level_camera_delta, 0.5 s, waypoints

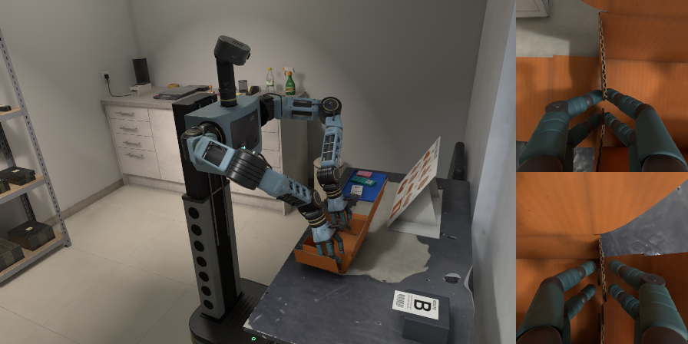R 208 801 1033, 38 90 -22, -49 -1 -87, 16, tips 19 -16 131, 19 16 131, -19 16 131, -19 -17 131. L 285 817 1249, 28 95 -15, -46 0 -89, 0, tips 19 9 131, 19 -5 128, -19 -7 128, -19 7 131. Base. Camera 856, -3 41 91, 100 7 0

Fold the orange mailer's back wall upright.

R500499501503500504501t500500500i500500500m500500500r500499500 L500502500500500500500t500494498i500511494m500514493r500483492 B500500500
